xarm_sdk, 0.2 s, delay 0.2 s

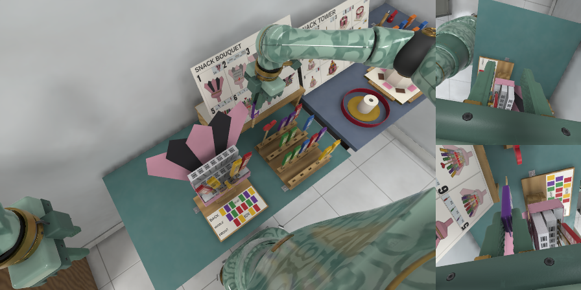R 482 -207 318, 1 15 -99, -100 1 0, 11. L 365 320 473, 0 0 -100, 100 -1 0, 34. Base. Camera 190 105 905, 38 -21 -90, -58 -82 -5
right.set_servo_cartesian([482.0, -206.7, 317.6, -179.8, 8.4, -90.7])
right.set_gripper_position(87)
left.set_servo_cartesian([365.4, 320.1, 472.9, 180.0, 0.3, 89.2])
left.set_gripper_position(264)
base.move(0.0, 0.0, 0.0)

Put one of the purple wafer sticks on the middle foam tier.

right.set_servo_cartesian([423.8, -161.6, 385.0, -180.3, 4.6, -90.8])
right.set_gripper_position(69)
left.set_servo_cartesian([365.0, 320.0, 472.9, 179.9, 0.3, 89.2])
base.move(0.0, 0.1, 0.0)
